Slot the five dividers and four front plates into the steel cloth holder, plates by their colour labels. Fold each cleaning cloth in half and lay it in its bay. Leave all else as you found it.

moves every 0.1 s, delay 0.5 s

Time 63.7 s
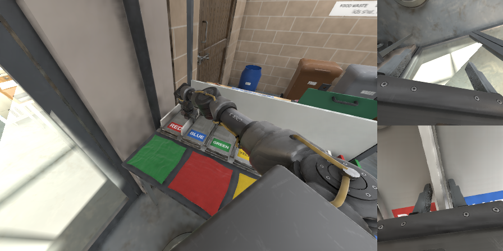C543 R502650428514595526587500452033e520564359 L364578240500600500414500448110e368492179 E468543

R532484482e559478509
R540495478e560486506
R542499476e557486501
R542501476e552488498
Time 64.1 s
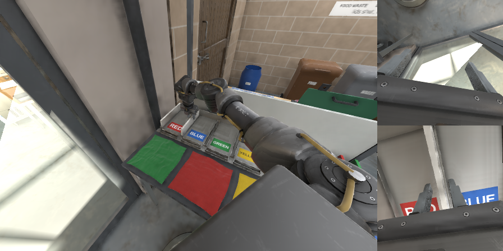C543 R503638428514595527588500452033e528554362 L364578240500600500414500448110e368492179 E468543

R541502476
R540500476
R540500476
R541500477e543494488
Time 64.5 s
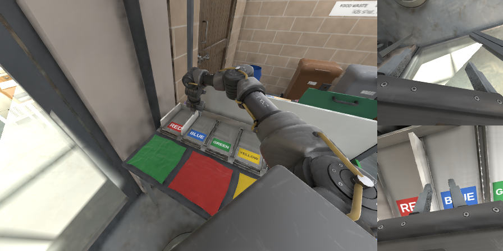C543 R516631420514595527588500452033e552546364 L364578240500600500414500448110e368492179 E468543

R542501477e541492486
R541500476
R540500476
R541500477
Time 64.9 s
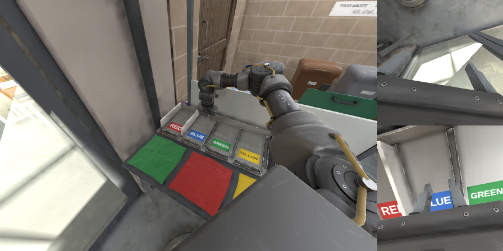C543 R534631410514595527588500452033e574544361 L364578240500600500414500448110e368492179 E468543

R540500477
R541501477
R541501477
R540500477
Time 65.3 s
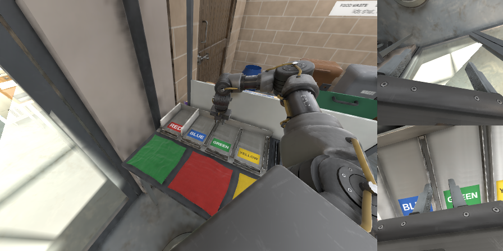C543 R551631400514595527588500452033e592543354 L364578240500600500414500448110e368492179 E468543

R540500476
R540500477
R541500477
R541500477
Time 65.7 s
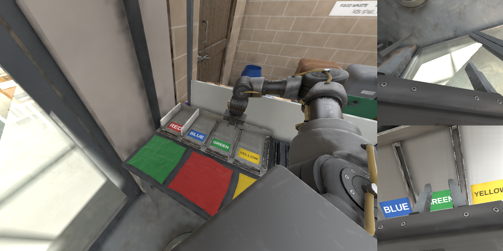C543 R568632390514595527588500452033e609546343 L364578240500600500414500448110e368492179 E468543

R540501476
R540501476e525510458
R539500477e521502459
R541500477e519494458
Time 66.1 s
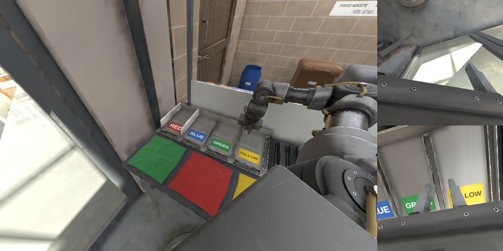C543 R585632380514595527588500452033e625552327 L364578240500600500414500448110e368492179 E468543

R541500477e517488458
R541500477e514481460
R541499477e511480461
R541499477e509487460
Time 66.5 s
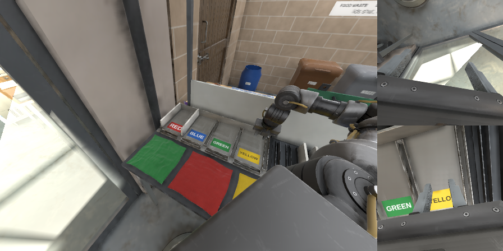C543 R602632370514595526588500452033e635556309 L364578240500600500414500448110e368492179 E468543

R540500477e507496462
R540501477e505499464
R539501477e503498466
R540502476e502500466
